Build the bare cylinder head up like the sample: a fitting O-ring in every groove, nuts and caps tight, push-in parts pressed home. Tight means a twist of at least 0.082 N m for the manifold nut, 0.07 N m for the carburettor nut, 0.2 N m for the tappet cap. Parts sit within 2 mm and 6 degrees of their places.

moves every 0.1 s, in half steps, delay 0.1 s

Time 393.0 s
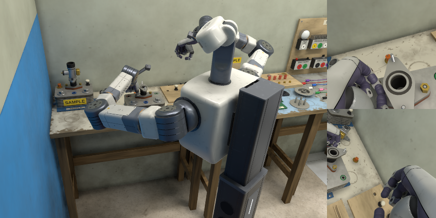C530 R530642621500600500423500563009t518530606i518564608m507543574r490541566l478539559e625626615 L470691612530594516546500411000t518461606i520451607m507456567r490459560l479459554e442655503

Lm500500502
Lr500500501
Ll501500501
L500500500m499500501
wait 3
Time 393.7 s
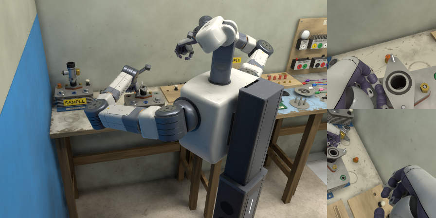C530 R530642621500600500423500563009t518530606i518564608m507543574r490541566l478539559e625626615 L470690612530594516546500411000t518461606i520451607m506457570r490459562l479460556e442655503

L498502500i501502499
L496504499t500500499i500497500m500500502r500500501l500501501
L494506499t500506501i499489501r500500502l500500502
Lt499510501i498485501m500500504l500500502
Lt499510501i498486501m500500502r500500502l500500502
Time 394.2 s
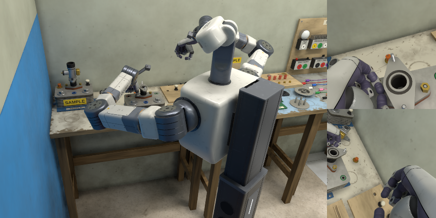C530 R530642621500600500423500563009t518530606i518564608m507543574r490541566l478539559e625626615 L469691612530594516546500411000t518464606i519444607m506457572r490459564l479460558e442655503

Li499493500m500500502r500500502
L500500500t500501500
hold
Li500501500
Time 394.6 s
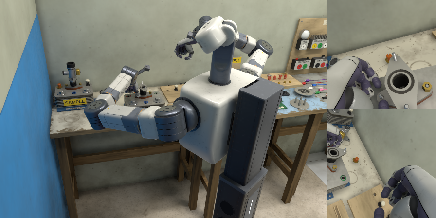C530 R530642621500600500423500563009t518530606i518564608m507543574r490541566l478539559e625626615 L469691612530594516546500411011t517471606i518434607m506457574r490459566l479460559e442655503

hold
L500498500
L498488498
L496478497
L492474497
L494476497
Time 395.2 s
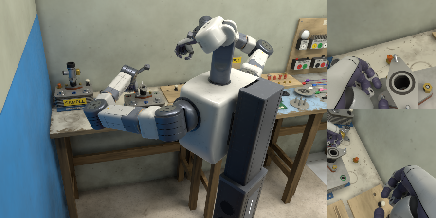C530 R530642621500600500423500563009t518530606i518564608m507543574r490541566l478539559e625626615 L469689612530594516546500411010t517471606i518435607m506457574r490459566l479460559e441654503

L496486497
hold
hold
hold
L502504502500506500500
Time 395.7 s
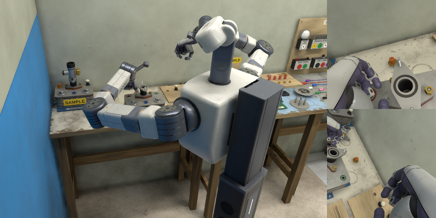C530 R530642621500600500423500563009t518530606i518564608m507543574r490541566l478539559e625626615 L468686612530594516546500411010t517471606i518435607m506457574r490459566l479460559e441653503

L504510503500512500500
L506518503500520500500
L505522505500526500500
L503520505500524500500
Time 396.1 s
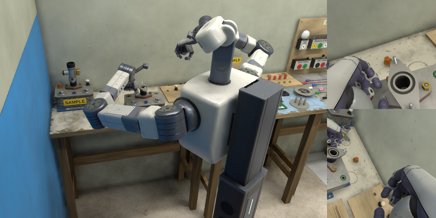C530 R530642621500600500423500563009t518530606i518564608m507543574r490541566l478539559e625626615 L469689612532594512537500407010t517471606i518435607m506457574r490459566l479460559e441654503

L502516502500518500500
hold
hold
hold
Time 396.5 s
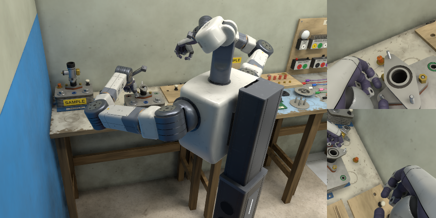C530 R529642621500600500423500563009t518530606i518564608m507543574r490541566l478539559e625626615 L469691612533594509527500404010t517471606i518435607m506457574r490459566l479460559e442655503

L510500502t500498499i500502499
L519502507t501492497i501508497m500500498r500500498l500500499
L520502516t500497499i500503499m500499500r500501500l500501500
L504502521t501491497i501509497m500500498r500500498l500500498
L474500510t500501501i500500501m500500501r500500501l500500501
